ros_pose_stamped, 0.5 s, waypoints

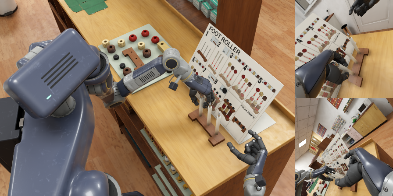R 533 29 1022, -36 93 0, 93 36 0, 50, tips 15 3 124, 15 91 125, 6 44 75, -10 40 66, -21 39 60. L 455 260 948, 0 -9 -100, -92 40 -4, 17, tips 15 -30 124, 24 -62 124, 6 -63 125, -10 -42 56, -22 -42 52. Base. Camera 231 -490 1972, 1 63 -78, 99 -14 -10
right_pose: {position: {x: 0.5331, y: 0.0292, z: 1.0223}, orientation: {x: -0.401, y: -0.585, z: -0.397, w: 0.583}}
right_gripper: {position: 0.0497}
right_thumb: {thumb_x: 0.0153, thumb_y: 0.0026, thumb_z: 0.1243}
right_index: {index_x: 0.0155, index_y: 0.0909, index_z: 0.1252}
right_middle: {middle_x: 0.0061, middle_y: 0.0435, middle_z: 0.0747}
right_ring: {ring_x: -0.0097, ring_y: 0.0401, ring_z: 0.0664}
right_little: {little_x: -0.0213, little_y: 0.0390, little_z: 0.0601}
left_pose: {position: {x: 0.4555, y: 0.2599, z: 0.9482}, orientation: {x: 0.546, y: -0.837, z: 0.038, w: 0.023}}
left_gripper: {position: 0.0171}
left_thumb: {thumb_x: 0.0149, thumb_y: -0.0303, thumb_z: 0.1237}
left_index: {index_x: 0.0236, index_y: -0.0615, index_z: 0.1244}
left_middle: {middle_x: 0.0064, middle_y: -0.0633, middle_z: 0.1251}
left_ring: {ring_x: -0.0102, ring_y: -0.0425, ring_z: 0.0563}
left_little: {little_x: -0.0219, little_y: -0.0416, little_z: 0.0515}
base: {forward: 0.0000, left: 0.0000, turn_left: 0.000}

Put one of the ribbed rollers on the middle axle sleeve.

right_pose: {position: {x: 0.5332, y: 0.0294, z: 1.0223}, orientation: {x: -0.401, y: -0.585, z: -0.397, w: 0.583}}
right_middle: {middle_x: 0.0061, middle_y: 0.0432, middle_z: 0.0747}
right_ring: {ring_x: -0.0097, ring_y: 0.0401, ring_z: 0.0666}
right_little: {little_x: -0.0206, little_y: 0.0392, little_z: 0.0593}
left_pose: {position: {x: 0.4544, y: 0.2606, z: 0.9793}, orientation: {x: 0.546, y: -0.837, z: 0.038, w: 0.023}}
left_gripper: {position: 0.0194}
left_thumb: {thumb_x: 0.0150, thumb_y: -0.0299, thumb_z: 0.1242}
left_index: {index_x: 0.0236, index_y: -0.0641, index_z: 0.1252}
left_middle: {middle_x: 0.0064, middle_y: -0.0636, middle_z: 0.1251}
left_ring: {ring_x: -0.0101, ring_y: -0.0403, ring_z: 0.0635}
left_little: {little_x: -0.0214, little_y: -0.0398, little_z: 0.0566}
base: {forward: 0.0000, left: -0.0001, turn_left: 0.000}
